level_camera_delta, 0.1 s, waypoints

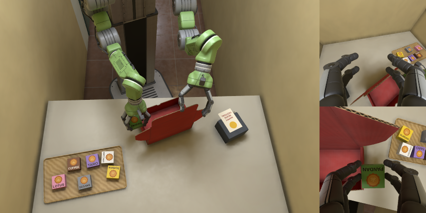R -55 1137 458, 2 95 -31, -91 -11 -40, 50, tips 18 -33 146, 18 33 147, -18 35 147, -18 -34 146. L 172 899 424, -16 64 -75, -98 0 20, 68, tips 18 42 147, 18 -42 147, -18 -42 147, -18 42 147. Base. Camera 1288, 4 90 43, 100 -5 0

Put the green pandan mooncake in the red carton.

R528505518504502502500t500500500i500500500m500493499r500508499 L500500500500500500501t500500500i500500500m500500500r500500500 B500500500
